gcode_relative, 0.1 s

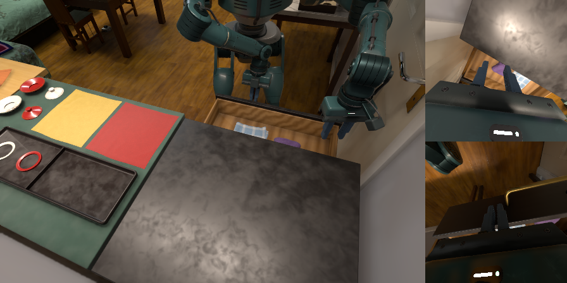R 304 -2 711, 25 -8 -97, 33 94 1, 7. L 642 177 893, 1 0 -100, -1 -100 0, 34. Base. Camera 1061 -118 1414, -60 -6 -79, -3 100 -5

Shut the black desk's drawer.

T1 G91 G1 X9.9 Y-3.0 Z-1.3 A-0.7 B-1.8 C0.0 S8.7
